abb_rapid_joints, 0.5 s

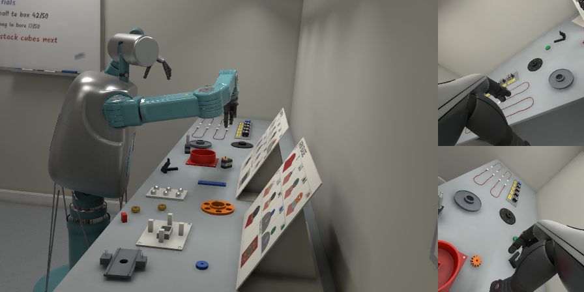R joints 116 23 -83 89 93 -65 12, 570 8 181, 0 0 -100, 54 84 0, 36, tips 15 11 125, 16 80 126, 6 44 74. L joints -61 78 138 113 105 -111 16, 311 481 314, 0 0 -100, -100 0 0, 96, tips 15 12 123, 21 -106 124, 4 -106 125. Torso joints 164. Base. Camera 77 -1732 533, 25 94 -24, 97 -24 7
T_ROB_R: MoveAbsJ [116.5,22.6,-83.2,89.1,93.1,-64.8,11.5], vmax, fine, tool0;
T_ROB_R: g_MoveTo 36.3;
T_ROB_R: Set_thumb [15.3,10.6,124.7];
T_ROB_R: Set_index [15.7,80.1,125.5];
T_ROB_R: Set_middle [6.0,43.7,74.2];
T_ROB_L: MoveAbsJ [-60.5,77.8,137.8,113.0,105.1,-110.9,15.6], vmax, fine, tool0;
T_ROB_L: g_MoveTo 96.0;
T_ROB_L: Set_thumb [15.1,12.0,123.1];
T_ROB_L: Set_index [21.2,-105.7,124.2];
T_ROB_L: Set_middle [4.1,-106.2,125.3];
Set_torso [163.8];
Set_base [0.0,0.0,0.0];

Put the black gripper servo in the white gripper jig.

T_ROB_R: MoveAbsJ [103.7,16.8,-74.2,63.8,113.8,-84.5,-59.8], vmax, fine, tool0;
T_ROB_R: g_MoveTo 24.8;
T_ROB_R: Set_thumb [15.3,20.1,124.2];
T_ROB_R: Set_index [15.7,72.3,125.4];
T_ROB_R: Set_middle [6.5,43.6,74.6];
T_ROB_L: MoveAbsJ [-60.6,77.7,137.7,113.1,105.1,-110.9,15.6], vmax, fine, tool0;
Set_base [0.0,-0.1,0.0];
